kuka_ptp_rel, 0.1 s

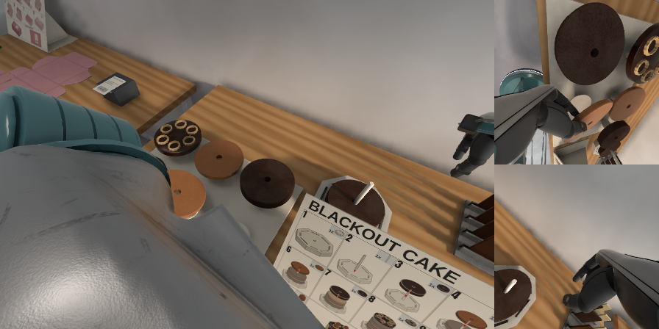R joints 84 10 -78 81 51 -75 52, 551 38 1138, 1 0 -100, 94 34 1, 17, tips 15 25 125, 15 70 126, 7 43 75. L joints -47 -1 67 102 99 -85 82, 90 452 965, 91 -41 2, -2 1 100, 0, tips 16 -40 124, 15 -63 126, 7 -45 62. Torso joints 435. Base. Head 52 52. Camera 78 59 1485, 38 48 -79, 79 -62 0

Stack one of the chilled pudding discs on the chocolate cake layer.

R: GRIP(16.9)
